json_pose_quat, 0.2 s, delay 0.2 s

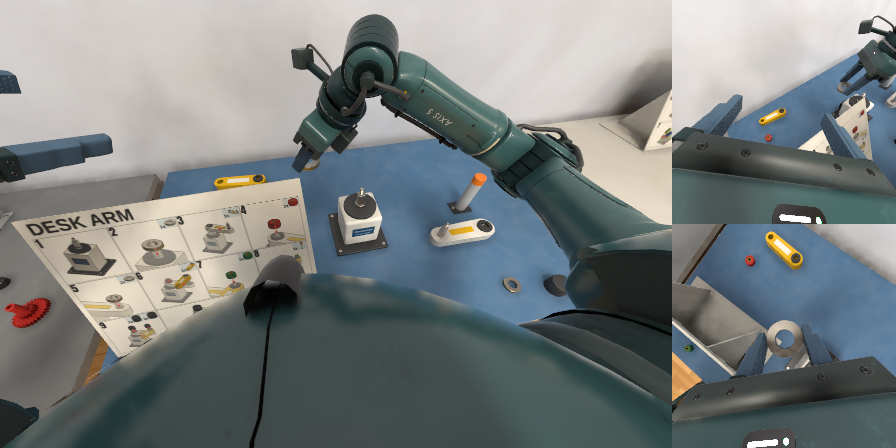R 464 -32 252, 34 40 -85, 76 -65 1, 48. L 392 239 402, 80 -47 -39, -59 -73 -34, 110. Base. Head -12 54. Camera 101 -15 528, 57 -12 -81, -20 -98 0
{"right": {"position": [0.464, -0.032, 0.252], "rotation": [0.111, -0.872, -0.406, -0.250], "gripper": 0.048}, "left": {"position": [0.392, 0.239, 0.402], "rotation": [0.043, 0.749, -0.364, 0.552], "gripper": 0.110}, "base": [0.000, 0.000, 0.000], "head": [-0.202, 0.948]}

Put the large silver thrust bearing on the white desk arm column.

{"right": {"position": [0.441, -0.119, 0.225], "rotation": [0.092, -0.901, -0.339, -0.254], "gripper": 0.043}, "left": {"rotation": [0.042, 0.749, -0.364, 0.552]}}
